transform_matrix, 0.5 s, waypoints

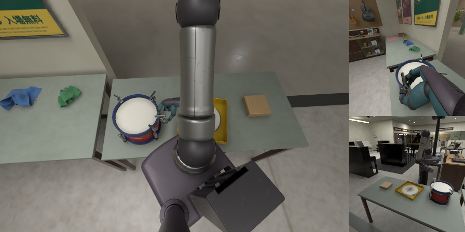R 301 -14 331, -26 61 -75, 90 43 3, 28, tips 16 24 124, 24 66 125, 6 69 125, -10 43 56, -22 42 50. Base. Head -33 63. Camera -6 119 1019, 38 -24 -89, -54 -84 0
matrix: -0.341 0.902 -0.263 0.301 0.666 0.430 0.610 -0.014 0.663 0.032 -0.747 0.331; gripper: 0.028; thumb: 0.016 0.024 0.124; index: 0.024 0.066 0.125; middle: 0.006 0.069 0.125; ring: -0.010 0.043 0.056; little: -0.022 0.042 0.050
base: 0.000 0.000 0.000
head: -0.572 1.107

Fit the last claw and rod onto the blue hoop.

matrix: 0.117 0.978 0.175 0.234 0.724 -0.204 0.659 -0.129 0.680 0.050 -0.732 0.288; gripper: 0.014; thumb: 0.016 0.041 0.120; index: 0.023 0.060 0.123; middle: 0.006 0.060 0.122; ring: -0.011 0.043 0.056; little: -0.021 0.041 0.051
head: -0.566 1.106
